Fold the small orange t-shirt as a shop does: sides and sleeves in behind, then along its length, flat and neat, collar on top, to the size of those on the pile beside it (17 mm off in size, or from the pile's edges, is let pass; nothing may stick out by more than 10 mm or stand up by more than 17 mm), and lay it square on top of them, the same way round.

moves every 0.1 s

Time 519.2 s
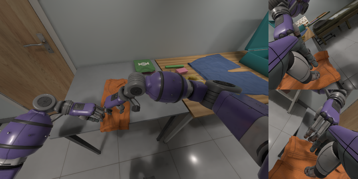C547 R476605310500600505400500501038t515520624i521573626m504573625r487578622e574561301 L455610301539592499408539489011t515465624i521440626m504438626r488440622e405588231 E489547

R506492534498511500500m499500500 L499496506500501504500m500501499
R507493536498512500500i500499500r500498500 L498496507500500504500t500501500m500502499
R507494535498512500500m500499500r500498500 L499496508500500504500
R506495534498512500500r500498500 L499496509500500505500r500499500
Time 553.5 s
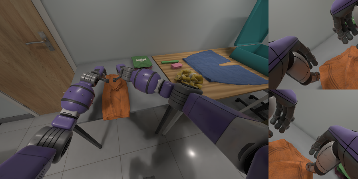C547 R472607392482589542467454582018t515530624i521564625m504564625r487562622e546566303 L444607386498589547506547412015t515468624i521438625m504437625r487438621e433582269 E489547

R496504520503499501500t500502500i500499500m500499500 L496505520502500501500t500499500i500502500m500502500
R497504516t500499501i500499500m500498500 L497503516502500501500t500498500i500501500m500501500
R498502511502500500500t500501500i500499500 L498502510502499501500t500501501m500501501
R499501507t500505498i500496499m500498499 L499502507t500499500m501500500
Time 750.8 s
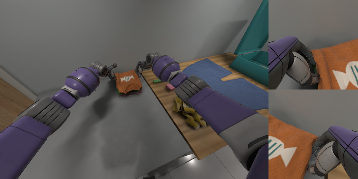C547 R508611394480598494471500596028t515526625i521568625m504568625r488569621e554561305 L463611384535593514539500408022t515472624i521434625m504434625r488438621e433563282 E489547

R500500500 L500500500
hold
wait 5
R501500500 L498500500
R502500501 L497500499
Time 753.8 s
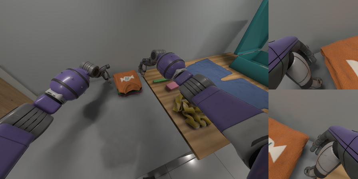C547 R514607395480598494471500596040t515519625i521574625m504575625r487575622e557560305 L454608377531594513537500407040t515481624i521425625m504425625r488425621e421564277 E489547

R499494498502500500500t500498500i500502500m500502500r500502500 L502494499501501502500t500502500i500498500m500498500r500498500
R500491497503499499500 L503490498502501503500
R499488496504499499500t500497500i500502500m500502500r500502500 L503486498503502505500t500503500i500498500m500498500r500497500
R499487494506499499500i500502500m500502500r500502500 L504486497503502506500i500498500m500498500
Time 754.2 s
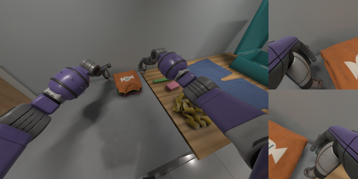C547 R514603394481598499470495595044t514517625i521576625m504577625r487577622e561561304 L455603376526595515534506406045t515483624i521423625m504423625r487423621e420564276 E489547

R499487493507499499500t501498500i500502500m500502500r500502500 L505485496504502507500t500503500i500498500m500498500r500498500
R499489494507499499500t501497500i500503500m500502500r500502500 L506487495504502507500i500498500m500498500r500498500
R498491494506498499500m500502500r500502500 L506490495504502507500t500502500i500498500m500498500r500498500
R498494493507498499500t500497500i500503500m500503500r500503500 L508494495504502507500t500503500i500497500m500497500r500497500
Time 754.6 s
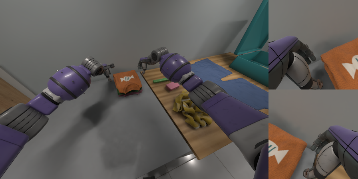C547 R514599392483598508468487594049t515515625i521579625m504579625r487579621e567564301 L457599374518596520531514406049t515485624i521421625m504421625r487421621e418563276 E489547

R497496491508499499500 L510496495505502508500
R495497488510499499500t500496500i500503500m500503500r500504500 L512497494507501509500t500504500i500496500m500497500r500497500
R493498486511498499500t500498500r500502500e515510488 L514497493508501509500t500502500i500498500e502503499
R492499485511498499500t500496500i500504500m500504500r500504500 L516498492508501510500t500504500i500496500m500496500r500496500e503503500
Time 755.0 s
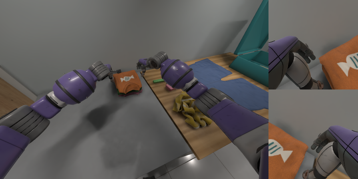C547 R511597387484596524465472590056t515511625i521583625m504583625r487583621e573569297 L462597372504595531526529408056t515489624i521417625m504417625r487417621e419565275 E489547

R492498484511498499500t500498500i500502500m500502500r500502500 L517498492508501511500t500502500i500498500m500498500r500498500
R492499484511499499500t500495500i500504500m500504500r500504500 L518500492507502510500t500504500i500496500m500496500r500496500
R492499486511499499500t500497500i500502500m500502500r500502500 L517499493507502509500t500502500i500498500m500498500r500498500
R493500487510498499500t500496500i500504500m500504500r500504500 L514500494506501508500t501504500i500496500m500496500r500496500
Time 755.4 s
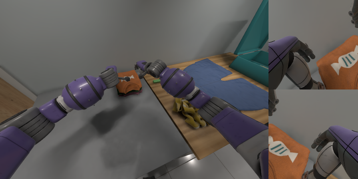C547 R508596382485592538464460584064t515507625i521586625m504586625r487587622e577575291 L468596369492591540520541411063t514492624i521414625m504414625r487413621e422567275 E489547

R494500489508498500500 L512499495506501507500t501502500i500498500m500498500r500498500
R495500492506499500500t500498500 L509500496504500505500t500503500i500498500m500497500r500497500
R496500495504500500500 L506500497503500503500
Lr500499500
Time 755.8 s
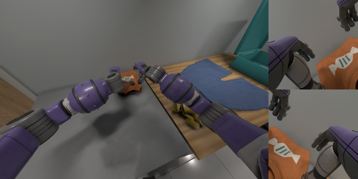C547 R506596378485587546462452579069t515505625i521589625m504589625r487589622e578578287 L472596367485587546515548414069t515495624i521411625m504411625r487410621e424569275 E489547

L501500500500500501500
R500500500
hold
Li500499500
Lt517491501i500490499m500496501r500499500
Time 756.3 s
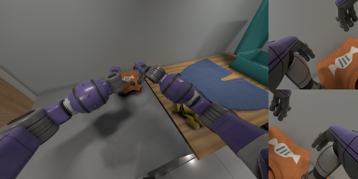C547 R506596378485587546462452579069t515505625i521589625m504589625r487589622e578579287 L472596368485587546515548414070t515496624i521411625m504410625r487410621e424569275 E489547

Lt543469495i502472492m500483501r500491500
Lt555444479i504459482m500460494r498471495
Lt537428461i504461477m501452485r497461488
Lt497428454i503477484m501462482r496460479
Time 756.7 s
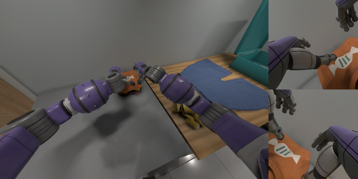C547 R506596378485587546462452579069t515505625i521589625m504589625r487589622e578579287 L472596368485587546515548414058t574443606i525370609m504371621r486382617e424569276 E489547

Lt487456469i501490492r497475482
Lt485479485i501494494m500490491r498487488
Lt493493495i501496495m500493492r499495495
Ri500501500 Lt494496498
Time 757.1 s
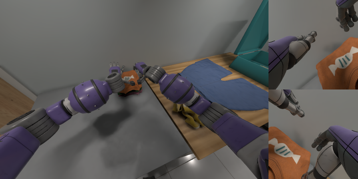C547 R506596378485587546462452579069t515505625i521589625m504589625r487589622e578579287 L472596368485587546515548414029t560399575i526358599m504350606r483357599e424569276 E489547

Rt517507501i500510499m500505501r500501500 Lt496499501r500499499
Rt544532494i502528492m500518500r500510499 Lt498500501m500499499
Rt555557477i504541482m500538495r498529495
Rt536574460i505539477m501552481r496545483
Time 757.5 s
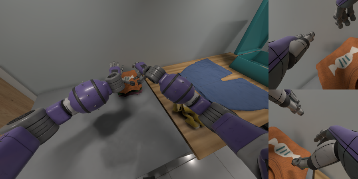C547 R506596378485587546462452579065t559533619i523616618m504609626r487602621e578579287 L472596368485587546515548414030t555396575i527356597m504346601r482355597e424569275 E489547

Rt498570455i503523484m501543477r496538482
Rt484544470i501510492r498520487
Rt484519488i501506494m500509492r499510491
Rt492507496m500503497r499506493
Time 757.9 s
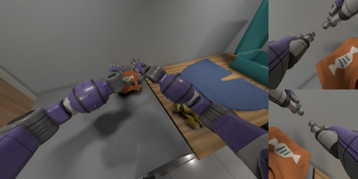C547 R506596378485587546462452579031t562600576i526640601m504651604r483639603e578579287 L472596368485587546515548414030t556396575i527356597m504347602r482355597e424569275 E489547

Rt495503498i500503496 L500501500
R500502501t497502500 L500502501
R499504502t500500501 L500505502
R498508504499500499500t499501500 L499508504499500500500
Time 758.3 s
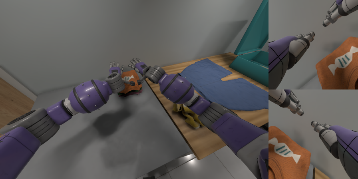C547 R506597379485587546462452579030t556603575i526644597m504653602r482644597e577579287 L472597368485587546515548414030t556396575i527356597m504347602r482355597e425569275 E489547

R498512506 L498511506
R497514507499500500500t501500500 L498514508499500499500
R497516508498500500500 L498516508498500499500
R497517509498500499500 L498518509e505500502
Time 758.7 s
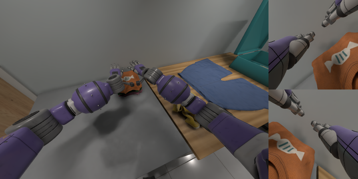C547 R505602381485588545462453580030t557604574i526644596m504653602r482644597e574579288 L472602370485588545516547413030t556396575i527356597m504347602r482355597e427570276 E489547

R497518509498500499500t499500500 L498518509498500499500
R496518508t498501500 L497517509498500499500
R497518507499500500500 L498518508
R497517506498500500500t499500500 L499517506498500500500
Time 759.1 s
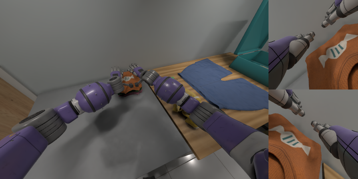C547 R503611385486590542461456581030t556604574i526644596m504653602r482644597e570580289 L471610375486590542516544411030t556396575i527356597m504347602r482355597e430571277 E489547

R499514505498500499500 L499515505
R499512503t499500500 L499512504499500499500
R499512502498500499500 L500511502498500499500
R499511502 L500510502
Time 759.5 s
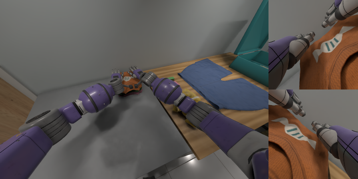C547 R503616386487591540461458582030t556604574i526644596m504653602r482644597e567580290 L470616376487591540517541411030t556396575i527356597m504347602r482355597e433572277 E489547

R499509502498500500500 L499511502498500499500
R499509501t501500500 L500510501
R500508501 L500508501
R500505500
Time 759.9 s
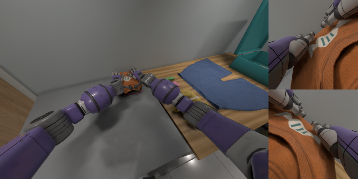C547 R502620387488592538461461583030t556604574i526644596m504653602r482644597e565581290 L470620377488592537517539410030t556396575i527356597m504347602r482355597e435573277 E489547

L500501500
hold
hold
R500501500 L500501500
R500502500
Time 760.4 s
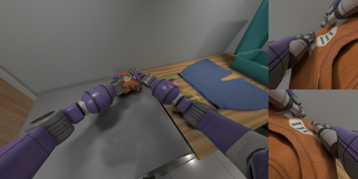C547 R502621387488592538461461583030t556604574i526644596m504653602r482644597e565581290 L470621377488592538517539410030t556396575i527356597m504347602r482355597e435573277 E489547

R500503500 L500503500
R500504500 L500504500
R500505500 L500505500
R500505500 L500505500
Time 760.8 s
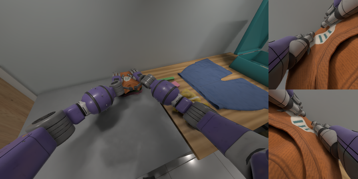C547 R502622387488592538461461583030t556604574i526644596m504653602r482644597e564581290 L470622377488592538517539410030t556396575i527356597m504347602r482355597e435574277 E489547

R500505500 L500506500
R500506500 L500506500
R500505500 L500505500
R500505500 L500504500
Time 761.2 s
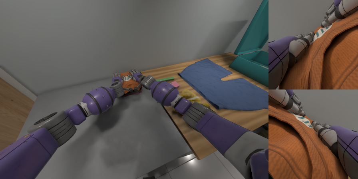C547 R502625387488592538461460583030t556604574i526644596m504653602r482644597e564582290 L470625377488592538517539410030t555396575i527356597m504347602r482355597e436574276 E489547

R500504500 L500503500
L500503500
Ri500499501
R500501500t499500500
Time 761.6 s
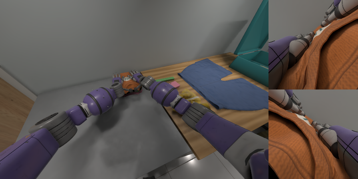C547 R502626387487592538461460583030t556604574i526644596m504653602r482644597e563582290 L470626377488592538517539410030t555396575i527356596m504347602r482355597e437575276 E489547

hold
hold
R500501500499500499500
R500502500t501500500i501499501 L500501500499500500500
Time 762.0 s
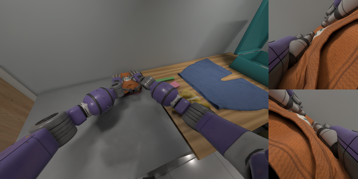C547 R503626387488592537460461583029t555604574i526644597m504653602r482644597e563582290 L470626377488592538517539410030t555396575i527356596m504347602r482355597e437575276 E489547

R500502500 L500502500t500499500i500501501
R500503500 L500503500
R500504500499500500500 L500504500499500500500e499497502
R500504500e501497503 L500504500t501500500e499497502
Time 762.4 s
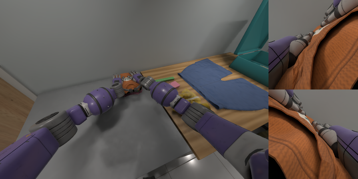C547 R502627387488592537461462584029t556604574i527643597m504653602r482645597e563582290 L470627377488592537517538409029t555396574i527357597m504346602r482355597e437574277 E489547

R500503500499500499500t501500500i500500501 L500502500499500500500
L500502500
Rt502499500 L500502500
R500501500t500500501i499500500 Lt499500500
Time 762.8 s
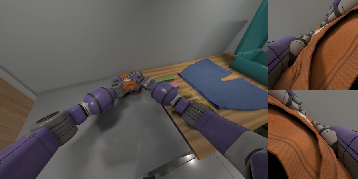C547 R503627387489593536460462584030t557604574i527644597m504653602r482645597e563581291 L470627377488592536517538409030t557396574i527357597m504346602r482355597e437574277 E489547

Ri500501499 Lt498499500
Rt499500501 Lt499500501i499500500
hold
Rt499500500i500500499 Lt499500501
Rt500499500 Lt500500501i500500501
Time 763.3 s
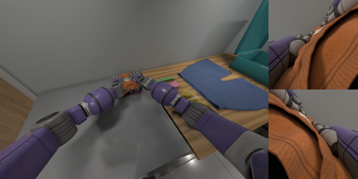C547 R503627387489593536460462584030t555604574i527644596m504653602r482645597e563581290 L470627377488593536517538409030t556396575i526356596m504346602r482355597e437574277 E489547

Rt499500500i500500499
Ri500500498 Li501501501
Ri500500497 Lt499500500i501500500
Ri500501496 Li501499498
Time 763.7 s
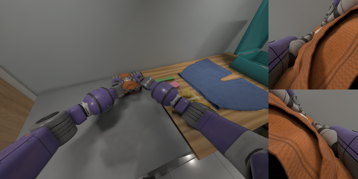C547 R503627387489593536460462584030t555604574i527644597m504653602r482645597e563581290 L470627377488593536517538409029t555396575i527357598m504346602r482355597e437574277 E489547

Rt501500500i500502495 Li501499498
Ri500500498 Li501498497
Ri500501500 Li500498497
hold
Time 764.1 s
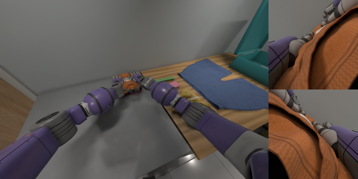C547 R503627387489593536460463584030t556604574i527645593m504653602r482645597e563581291 L470627377488593536517538409029t555396575i527357598m504346602r482355597e437574277 E489547

Ri500501501
Ri500498504 Lt501500499i501498496
Li501498496
Li501498495
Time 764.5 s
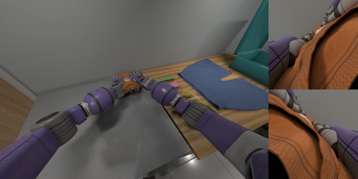C547 R503627387489593536460463584030t556604574i527645596m504653602r482645597e563581290 L470627377488593536517538409029t555396574i527357598m504346602r482355597e437574277 E489547

Li501497494
Ri500499501 Li501496492
Lt501500501i499500500
Ri500499501 L500500500i499501502
